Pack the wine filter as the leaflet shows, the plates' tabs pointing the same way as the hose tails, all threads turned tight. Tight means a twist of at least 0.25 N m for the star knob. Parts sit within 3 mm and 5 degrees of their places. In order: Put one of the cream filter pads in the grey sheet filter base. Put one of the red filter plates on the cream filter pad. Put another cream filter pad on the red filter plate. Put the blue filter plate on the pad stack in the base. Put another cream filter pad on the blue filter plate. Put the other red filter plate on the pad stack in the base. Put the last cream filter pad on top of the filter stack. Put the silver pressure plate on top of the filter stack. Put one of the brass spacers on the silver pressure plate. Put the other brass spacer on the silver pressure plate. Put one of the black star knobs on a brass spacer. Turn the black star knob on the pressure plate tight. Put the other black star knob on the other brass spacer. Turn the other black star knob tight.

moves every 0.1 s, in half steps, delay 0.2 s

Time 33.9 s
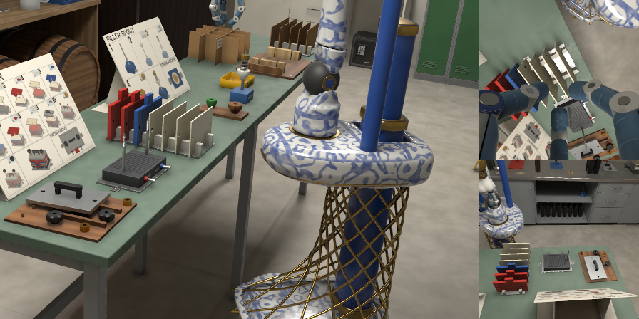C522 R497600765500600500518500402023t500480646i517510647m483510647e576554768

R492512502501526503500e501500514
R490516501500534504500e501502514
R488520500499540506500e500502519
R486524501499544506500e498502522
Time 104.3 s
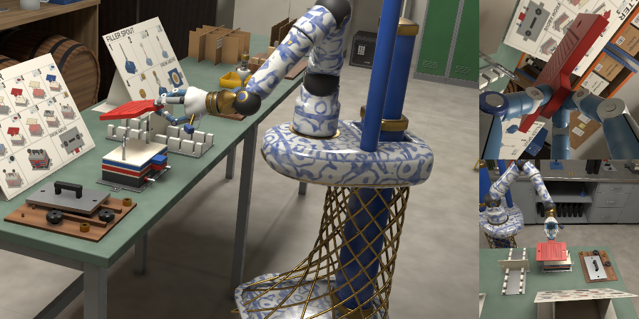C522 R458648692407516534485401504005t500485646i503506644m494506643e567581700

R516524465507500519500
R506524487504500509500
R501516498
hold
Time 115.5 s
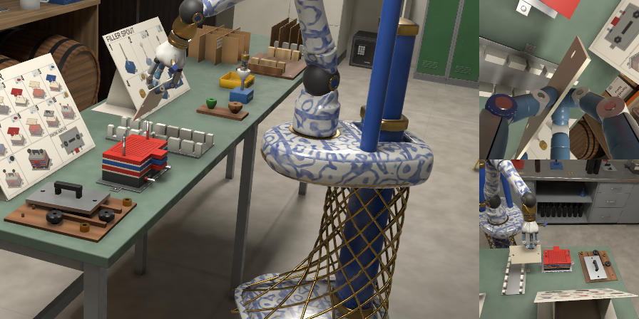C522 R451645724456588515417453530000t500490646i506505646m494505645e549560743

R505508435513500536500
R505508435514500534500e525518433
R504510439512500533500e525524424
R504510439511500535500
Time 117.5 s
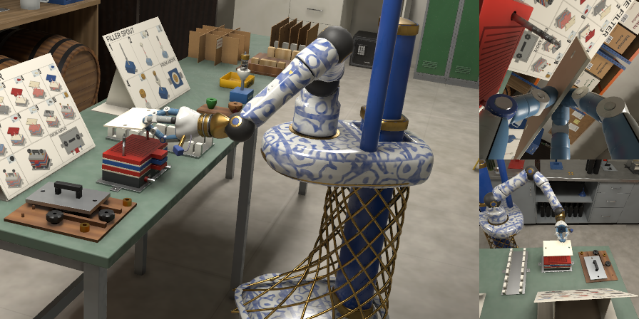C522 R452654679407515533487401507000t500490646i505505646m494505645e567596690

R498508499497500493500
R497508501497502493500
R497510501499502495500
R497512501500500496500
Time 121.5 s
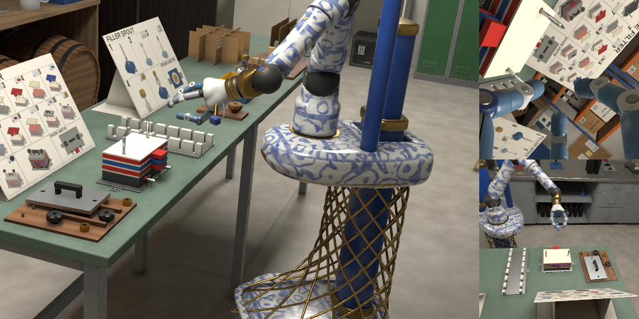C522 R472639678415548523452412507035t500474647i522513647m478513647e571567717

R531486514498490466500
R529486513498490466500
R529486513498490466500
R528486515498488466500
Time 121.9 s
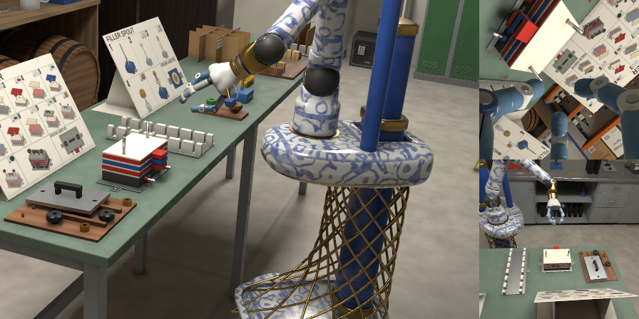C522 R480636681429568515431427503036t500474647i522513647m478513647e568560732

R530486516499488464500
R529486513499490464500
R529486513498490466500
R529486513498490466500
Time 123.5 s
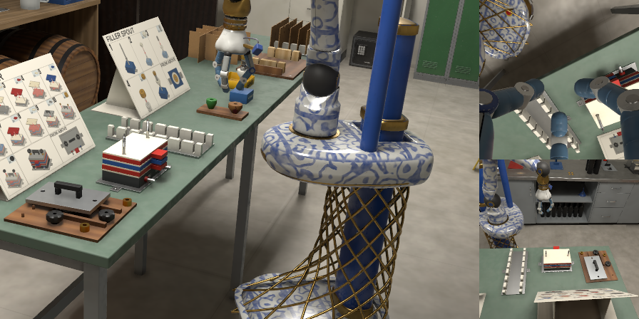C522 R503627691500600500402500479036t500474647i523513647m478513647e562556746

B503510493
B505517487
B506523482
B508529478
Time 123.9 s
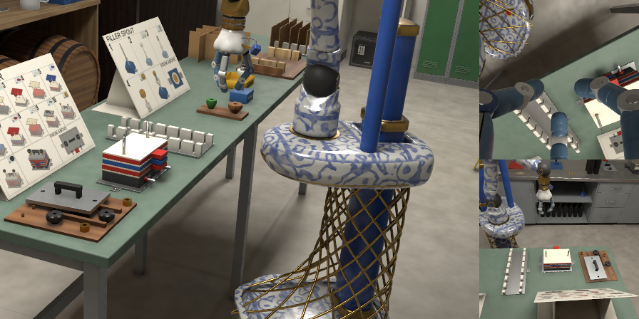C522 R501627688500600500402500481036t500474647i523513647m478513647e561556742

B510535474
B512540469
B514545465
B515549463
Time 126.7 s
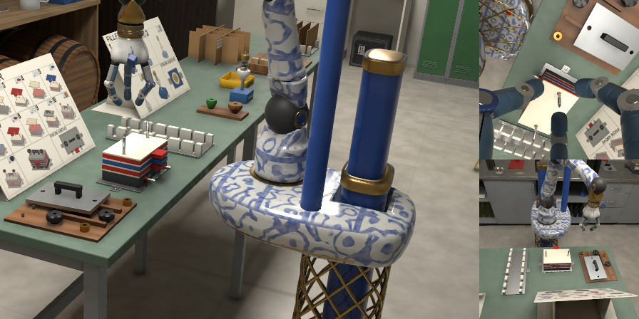C522 R444627646500600500405500532036t500474647i523513647m478513647e523556663

R494504498500508500500
R480516492502522500500
R464530488502538502500
R450542484502554502500
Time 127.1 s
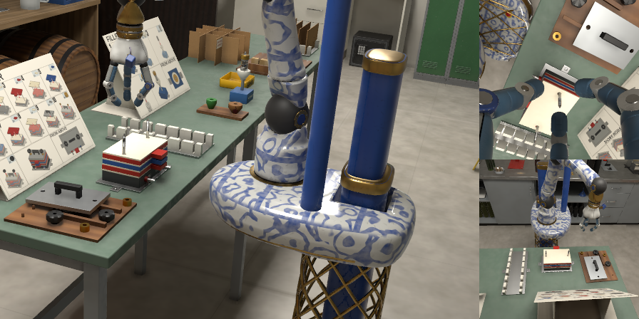C522 R442629645500600501408499540036t500474647i523513647m478513647e521556661

R442556482502568502500e438526470
R434570479502578504500e430532473
R432582483500584504500e426540471
R434590485498586504500e424546473
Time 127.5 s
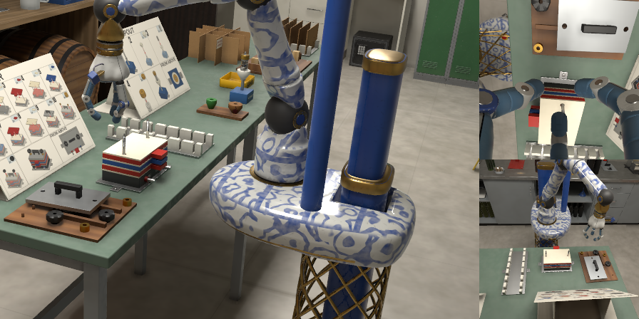C522 R429641641500600503439498579036t500474647i523513647m478513647e507562654

R438594488498584504500e428548479
R446590494498576502500e434548485
R456580496498568502500e446544492
R468566498498554502500e460536496
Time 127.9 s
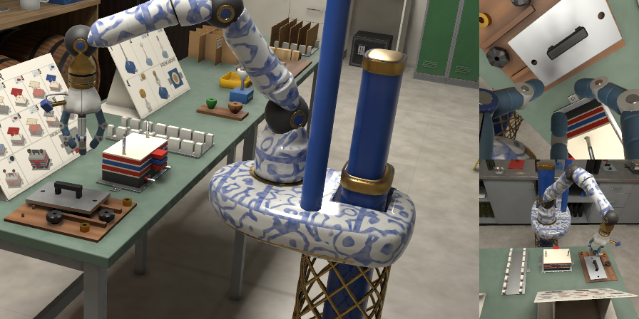C522 R415661638502600502497498600036t500474647i523513647m478513647e491573648

R480548498498538502500e474524498
R490526500498520502500
hold
hold
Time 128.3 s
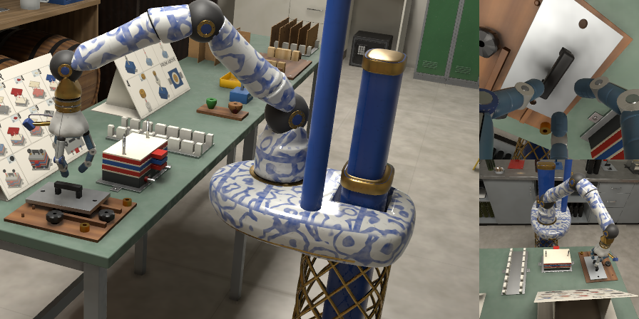C522 R410672637502600500528499596036t500474647i523513647m478513647e484580647

R500498500500500500500
hold
R500504500
R502514498498500500500
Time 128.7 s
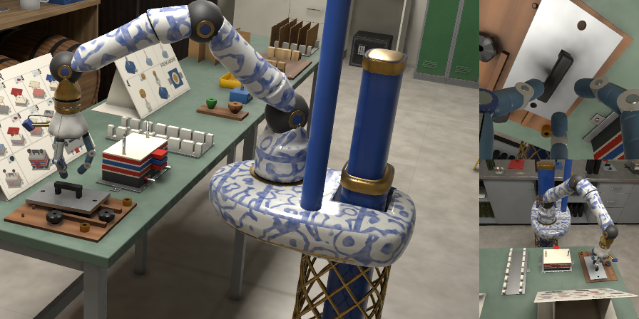C522 R410672637502600500528499596036t500474647i523513647m478513647e484580648

R500522498498500498500
R500530498498500498500
R500532498
R502528500
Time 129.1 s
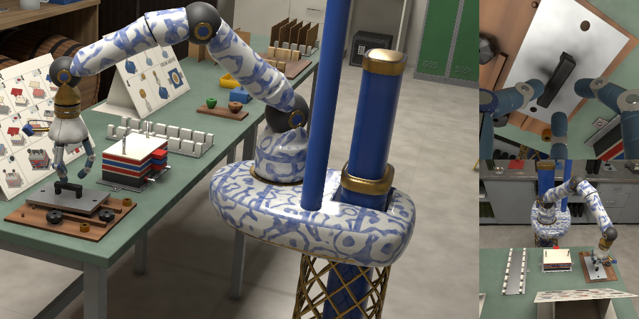C522 R410677637503600499528500596036t500474647i523513647m478513647e482582647

R500522502
hold
hold
R502500500
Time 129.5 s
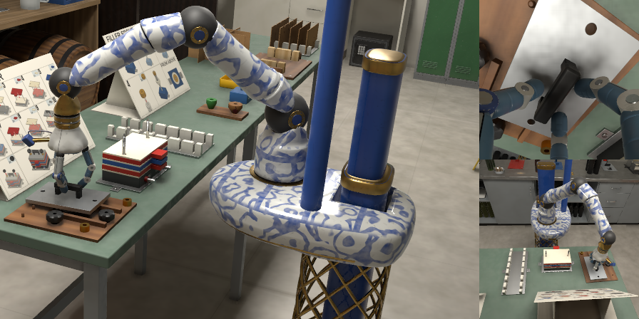C522 R410682637503600499528500596036t500474647i523513647m478513647e481583647

hold
Rt500504500i496498500m503498500
Rt500505500m504497500
Rt500505500i496497500m504497500
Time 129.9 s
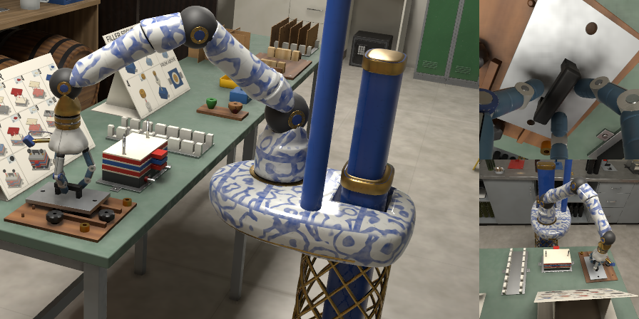C522 R410682637503600499528500596034t500475647i522513647m478513647e481583647

Rt500505500i495497500m504498500
Rt500505500m505498500
Rt500500499i495497500m505498500
Rt500499500i500500499m505497500
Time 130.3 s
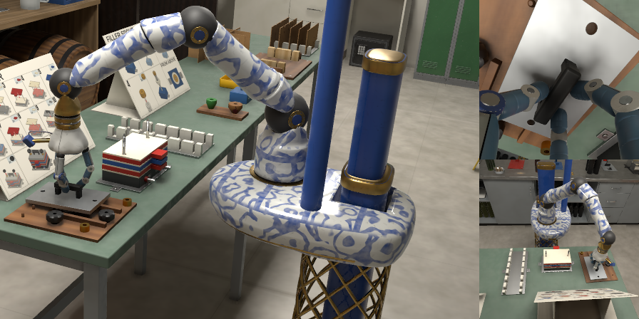C522 R410682637503600499528500596023t500480647i517510647m483510647e481583647

Rm505496499
Rm505496500
Rt500501499i501500500m505496499
Rm505496499
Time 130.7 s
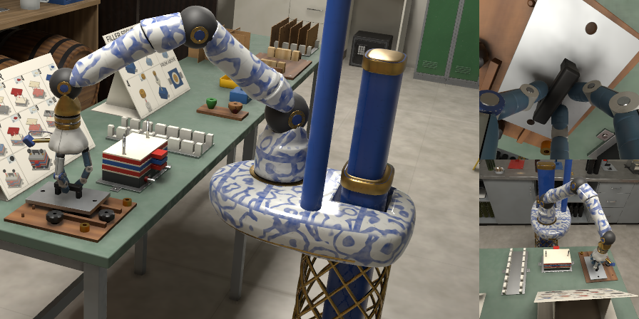C522 R410682637503600499528500596021t500478647i516510646m488508647e481583647

Rm506496499
Rm503497499
Rt500511495i489494494m512491492
Rt500524488i474485483m526483478
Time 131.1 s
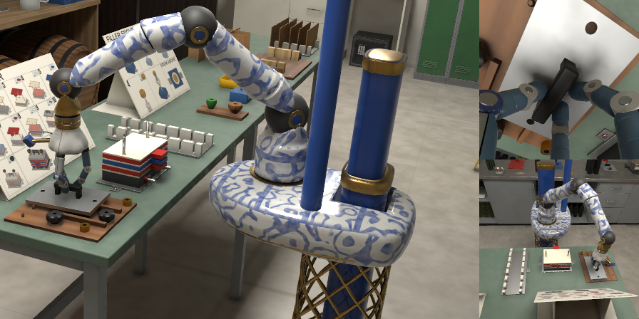C522 R410682637503600499528500596019t500478647i517510646m491507648e481583647

Rt500533479i465480470m535477463
R500494500t500533479i471482474
R500482500i472482474
R500468500500498500500m530478467
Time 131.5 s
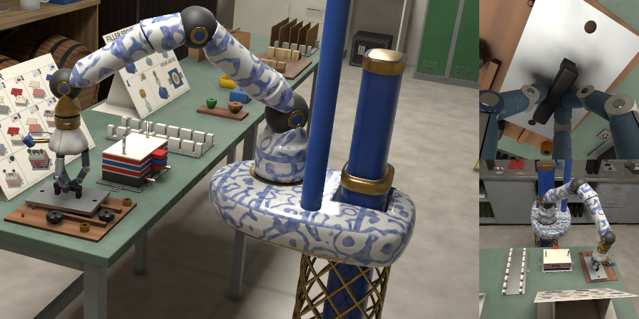C522 R410682637503600499528500596008t500481646i508506642m498506644e481583647

R502454502500496500500
R502442504500490500500
R506436508500480500500m530478466
R508434512498470500500
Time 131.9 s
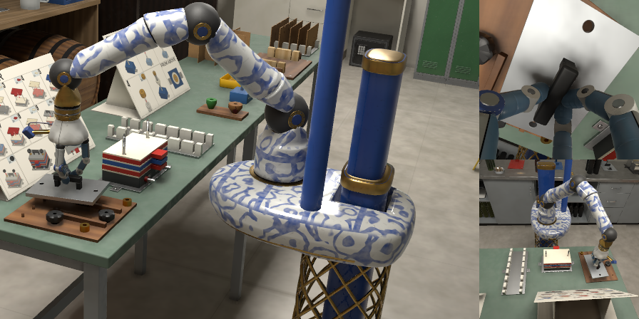C522 R411673637503600499524500597008t500481646i508507642m498506644e483580648

R508432514498466500500
R508432514500466500500
R510432516500466500500
R512436518500464500500
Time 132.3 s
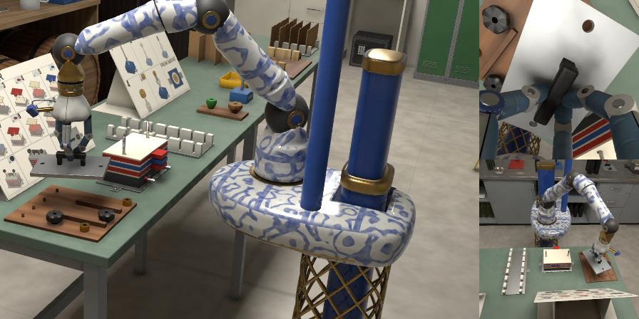C522 R412659640502600499500501600008t500481646i508507642m498506644e488574652

R516444524500464500500
R520456532500466498500
R526472542500466498500
R532484550500466500500
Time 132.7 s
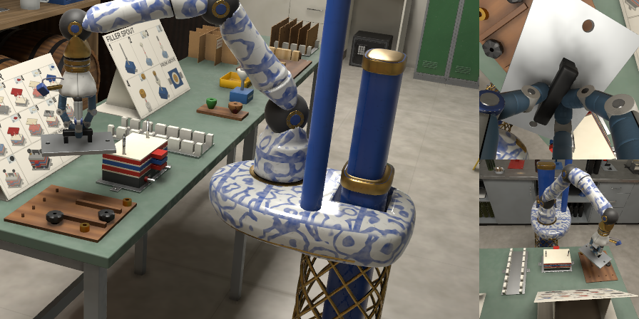C522 R416647646502600500472501596008t500481646i508507642m498506644e493569657

R536488556500466500500
R536492558500466500500
R536494556498466500500
R536492556498464500500
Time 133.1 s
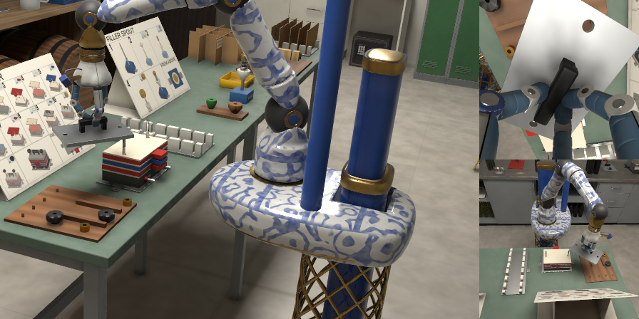C522 R423645658501600500448500585008t500481646i508507642m498506644e501564663

R538492558500464500500
R536494558500466500500
R536494558500466498500
R536492558500466498500
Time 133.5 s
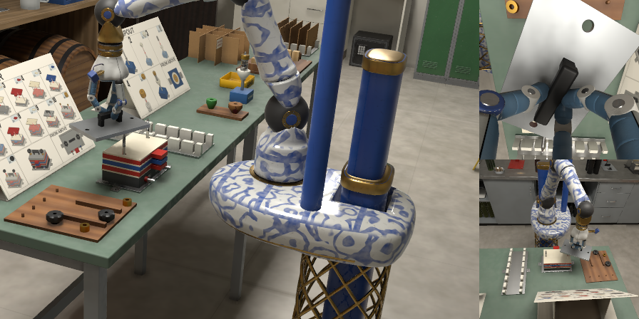C522 R431644671500600500426500568008t500481646i508507642m498506644e508560669

R536492558500466500500
R536494556500466500500
R534496552500468500500
R528502544500474500500
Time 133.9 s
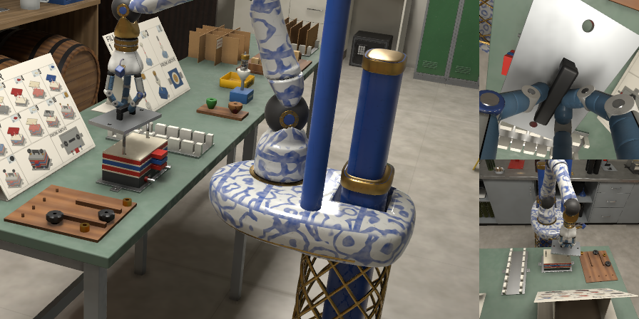C522 R438644684500600500411500546008t500481646i508507642m498506644e515557673

R516510526500486500500
R508516510500494498500
hold
hold
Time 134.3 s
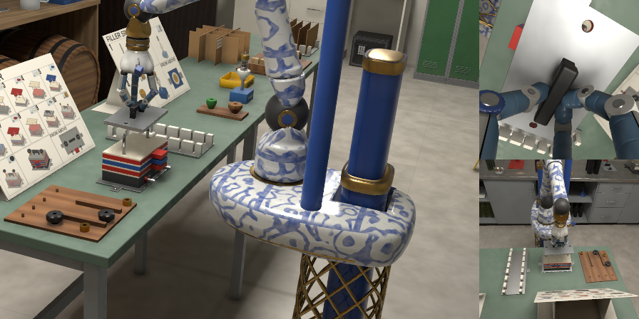C522 R442646690500600500406500534008t500481646i508507642m498506644e517557674

R500496500
hold
R500498500
R500500500500502500500
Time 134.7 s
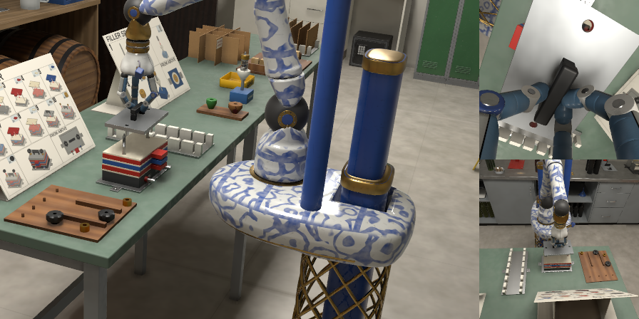C522 R442647691500600500406501534008t500481646i508507642m498506644e517557674

R500502502
R500504502498504498500
R498504502498506498500
R498504502498506498500
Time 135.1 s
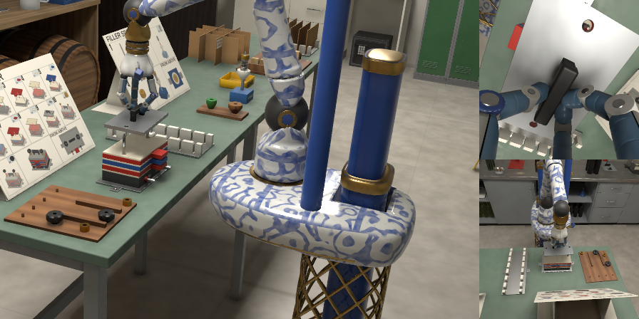C522 R442648691501600499406501535008t500481646i508507642m498506644e516557674

R500506502498506498500
R500510502
R500516500
R502520500
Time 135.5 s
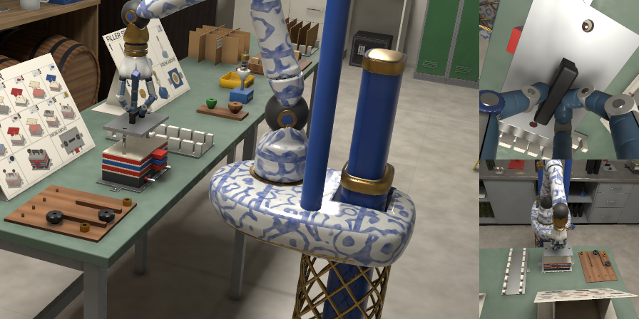C522 R442650691502600498408503539008t500481646i508507642m498506644e514558675

R502520500
R500520500
R500516500
R502506500
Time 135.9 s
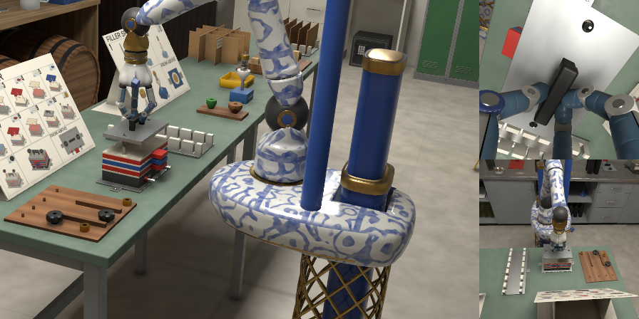C522 R442656691502600498408503539008t500481646i508507642m498506644e512558675

hold
hold
hold
R500498500498500498500
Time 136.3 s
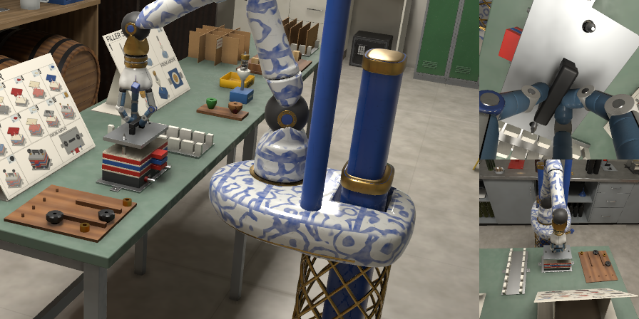C522 R442657691502600498408503539008t500481646i508507642m498506644e511559675

R498502500496500498500
R498510500
R500516500
R502520500
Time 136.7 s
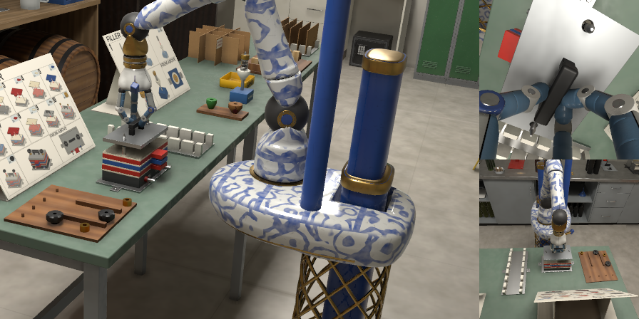C522 R441659691503600496408504539008t500481646i508507642m498506644e510559675

R502520500
R502518500
R502514500
R500506500
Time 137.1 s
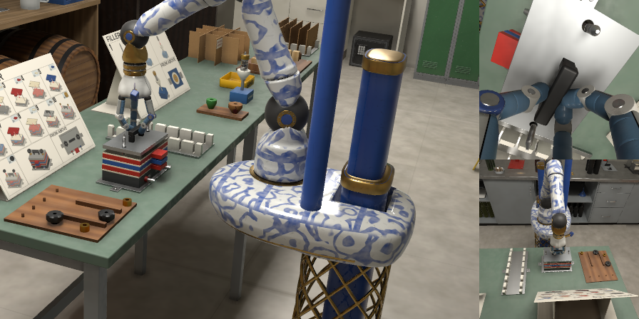C522 R442664691503600496408504539008t500481646i508507642m498506644e507560675

hold
hold
R502498502t500525486i478485482m524482476
R502496502t500509496i492494495m509493493
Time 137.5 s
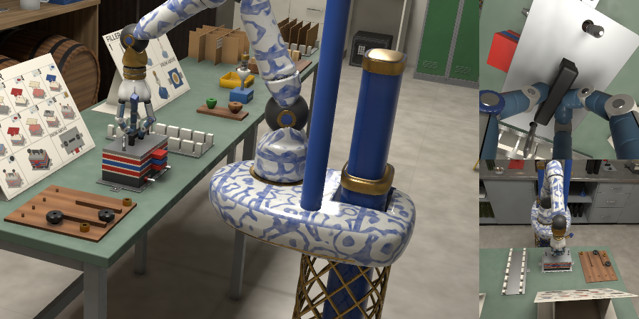C522 R441665691503600496408504539008t500481646i508507642m498506644e507560676

R500492500t500499500i500500501m499500500
R500484500t500499500i501501500m499500500
R500464500t500499499i501501499m499500499
R500450496t500499499i502501499m499500499
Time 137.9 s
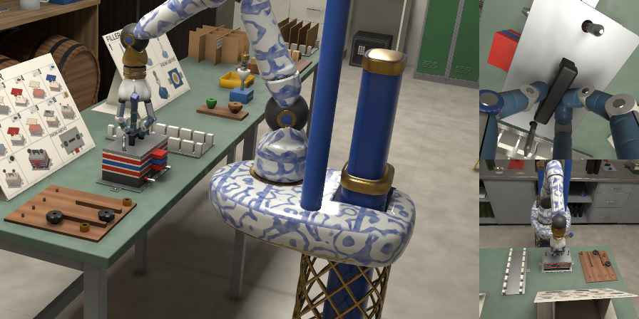C522 R441663691503600496408504539012t500478646i509508643m496508645e507560676

R502450474t500497500i504502501m494502500
R502458448i507503503m488504502
R505480422502500500500t500500501i507502503m488504502
R507502404i506502503m491503502
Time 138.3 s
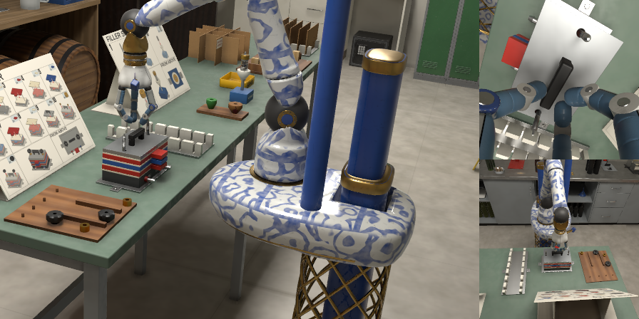C522 R442653685503600496408504539019t500477646i513509643m490509645e513558674

R507514398502500502500i504501502m495501501
R507522398m497500500
R507534404500498502500
R505548412m499500500
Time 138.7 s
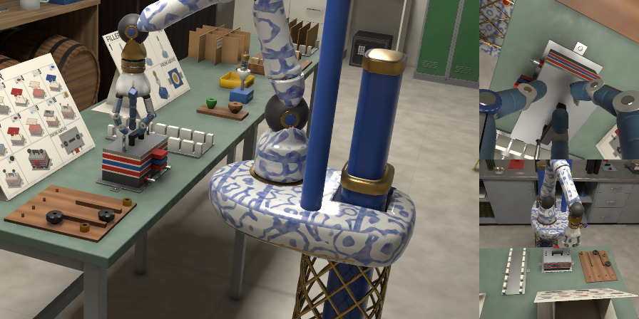C522 R444655663502600499408502539028t500477647i519511646m481512647e515557669

R505562422500500502500
R504574434
R504576446
R502570458
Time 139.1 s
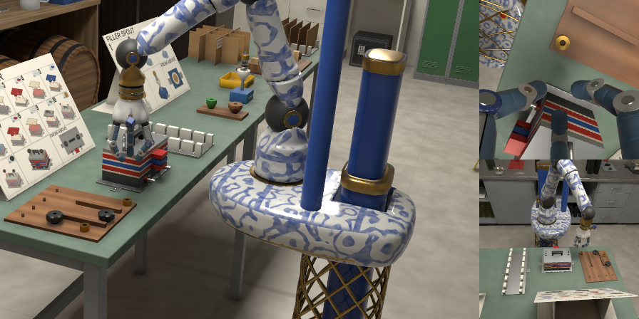C522 R445669646501600500408501539029t500477647i519511647m480512647e508560663

R502552476500500502500
R502532490
R500514498
hold
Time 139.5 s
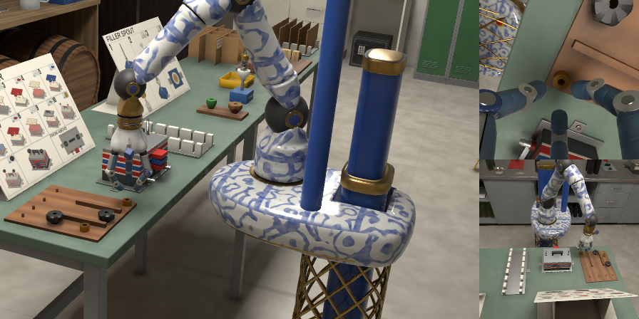C522 R445681639501600500408501539029t500477647i519511647m480512647e502564659

hold
hold
R500510504
R498522504
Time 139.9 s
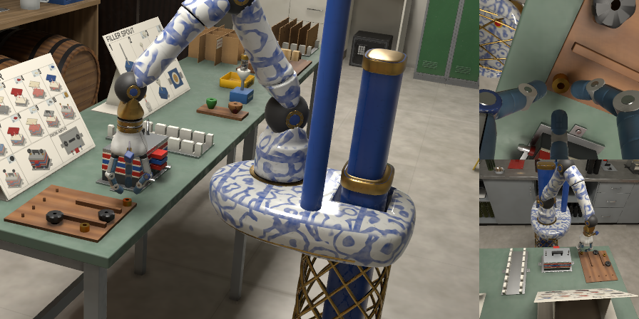C522 R445682639500600500408500539029t500477647i519511647m480512647e501564659

R498530504502498500500
R500532504
R500528502500500502500
R500522502
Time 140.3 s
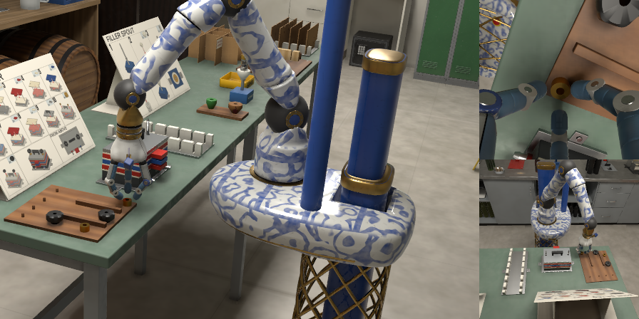C522 R445688640501600501408500538029t500477647i519511647m480512647e498566658

R500512500
hold
hold
hold
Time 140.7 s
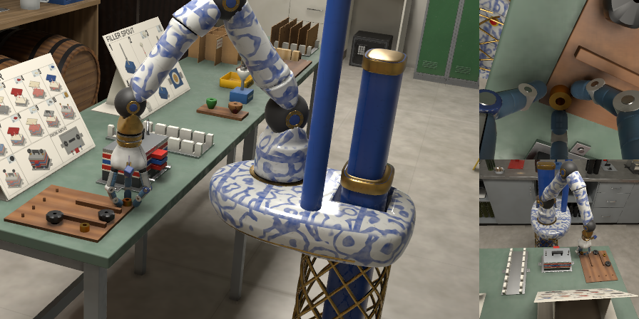C522 R445691640500600500408500538029t500477647i519511647m480512647e496567657

Rt500505500i496498500m504497500
hold
Rt500505500i496497500m504497500
Rt500505500i496497500m505498500
